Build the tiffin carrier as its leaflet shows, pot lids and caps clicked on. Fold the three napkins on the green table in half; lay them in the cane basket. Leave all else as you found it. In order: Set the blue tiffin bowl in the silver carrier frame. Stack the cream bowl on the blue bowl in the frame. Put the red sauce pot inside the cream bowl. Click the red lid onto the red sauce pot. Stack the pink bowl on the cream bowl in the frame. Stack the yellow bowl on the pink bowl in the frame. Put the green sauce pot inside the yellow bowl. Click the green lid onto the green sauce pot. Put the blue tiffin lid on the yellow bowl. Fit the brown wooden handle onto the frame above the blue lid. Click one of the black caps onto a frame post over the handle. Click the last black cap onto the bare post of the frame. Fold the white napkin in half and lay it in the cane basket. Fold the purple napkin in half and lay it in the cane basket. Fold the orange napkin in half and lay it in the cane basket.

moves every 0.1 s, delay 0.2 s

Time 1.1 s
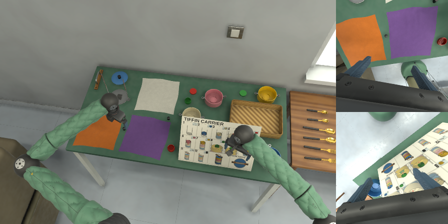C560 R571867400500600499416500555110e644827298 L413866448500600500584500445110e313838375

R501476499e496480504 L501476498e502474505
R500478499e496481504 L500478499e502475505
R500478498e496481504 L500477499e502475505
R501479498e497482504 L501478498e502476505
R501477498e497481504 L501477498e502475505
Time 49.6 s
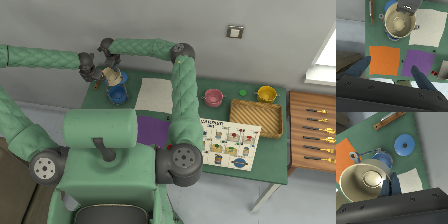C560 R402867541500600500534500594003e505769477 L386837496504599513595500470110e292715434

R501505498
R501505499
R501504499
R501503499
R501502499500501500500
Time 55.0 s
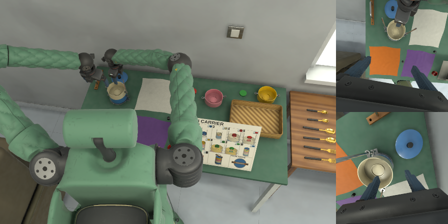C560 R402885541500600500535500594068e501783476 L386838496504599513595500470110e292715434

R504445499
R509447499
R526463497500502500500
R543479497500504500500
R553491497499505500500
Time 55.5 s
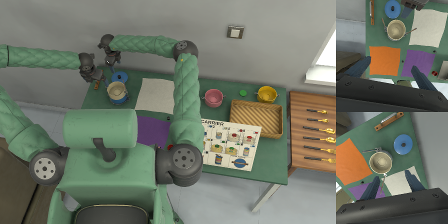C560 R405858540500600500535500594068e508764477 L386838496504599513595500470110e292715434

R555498497499506500500
R556501497500506500500e537500494
R554501496500505500500
R554500496500505500500
R555502496499505500500
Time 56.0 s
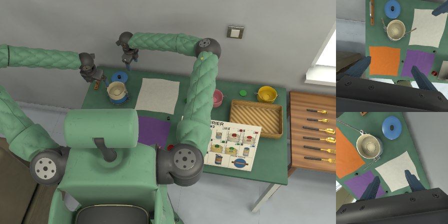C560 R433855539500600501544500590068e533758474 L387837496504599513595500470110e292715434

R555504497499505500500
R555508498500506499500
R554514498500506499500e528509489
R550519497500506500500e524512490
R549523497500506500500e524515489
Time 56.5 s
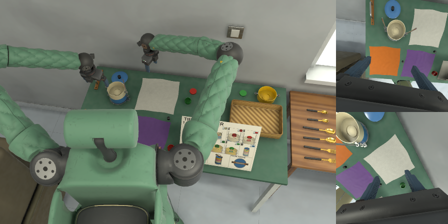C560 R461858537500600500553500585068e556758467 L386837496504599513595500470110e291715434

R548525497500506500500e522517489
R548524498500506500500
R548525498500506500500
R550526498500506500500
R548525498500506500500
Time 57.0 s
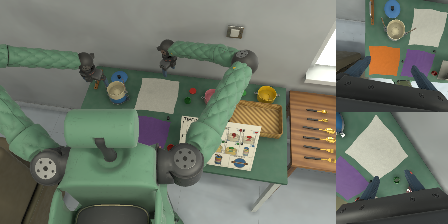C560 R487871536500600500562500578068e572762459 L386837496504599513595500470110e291715434

R548525497500506500500e514515490
R547527497500506500500
R541531498500505500500
R532538497500504500500
R522540498
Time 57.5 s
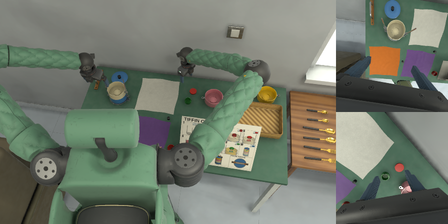C560 R513887535499600500571501571068e584769450 L387837496504599513595500470110e291715434

R513538498
R506528498
R504519498501500499500
R501509498
hold
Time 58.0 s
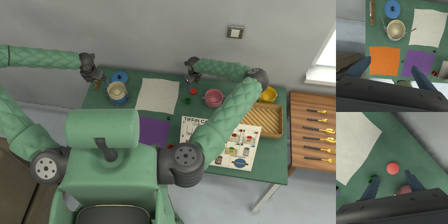C560 R522906534500600499572501569068e585780448 L387838496504599513595500470110e291715434

R500498499
hold
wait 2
R499499499
R498499499
hold
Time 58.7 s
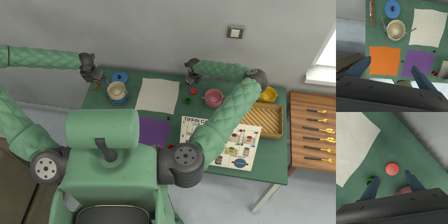C560 R522908534500600500572500569068e585782448 L387837496504599513595500470110e291715434

hold
hold
L507501494500503500460
L514504489500506501460
L523507483499509501460
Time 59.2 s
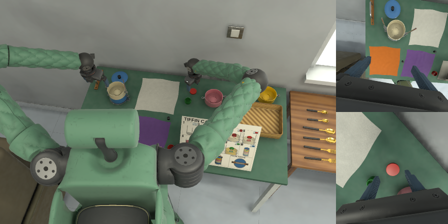C560 R521908534500600500572500569068e584782448 L387837495504599513595500470110e291715434

L530510479498511501479e523507524
Re491504506 L537513474498514502500e530508529
L541515470498516502500e535507532
L543515469497517502500e540507534
L544516468497518502500e538515534
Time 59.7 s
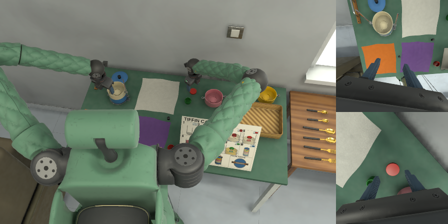C560 R521908534500600500572500569068e584782448 L402843485504599510587501451062e300715442

L533511475498514501500e524522525
L515504487e509518513
L502500495
hold
R499498499
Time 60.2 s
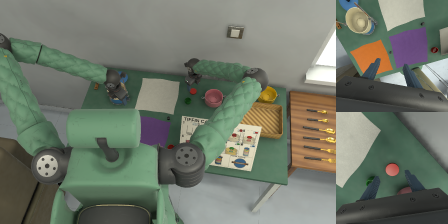C560 R522908534500600500572500569068e584781449 L418849474503600505574501433062e314720454

hold
hold
hold
L499499499
L498499499
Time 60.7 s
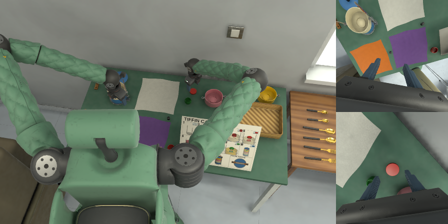C560 R521908534500600500572500569068e584781449 L418849474503600505574501433062e314720454

hold
L498499498
hold
L499499499
hold
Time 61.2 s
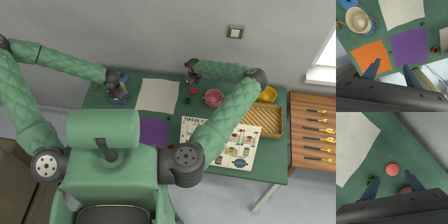C560 R521908534500600500572500569068e584781449 L417849473503600505574501433062e314720454

L499499499
L498499499
L497499500
L496499500501499499500
L495499500
L493499501501498498500
L493498501501498498500e494502497
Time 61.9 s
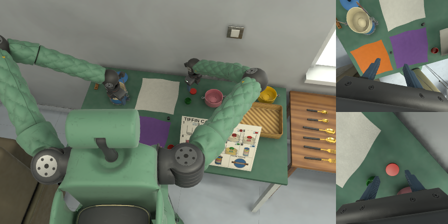C560 R521908534500600500572500569068e584781449 L416849474504600506575501434062e313721454

L492498501501498498500e495501497
L491498502501498498500e493501496
L490499502501497497500e492503495
L490499502502497497500
L489498502502496497500
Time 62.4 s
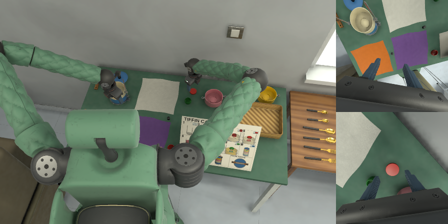C560 R521908534500600500572500569068e584781449 L413849476507599508577499437062e309720450

L488498503502496497500e489503494
L487499503502496496500e490502493
L487498502502496496500e489502492
L486498502502496496500e486504490
L486498502502496496500e486504490
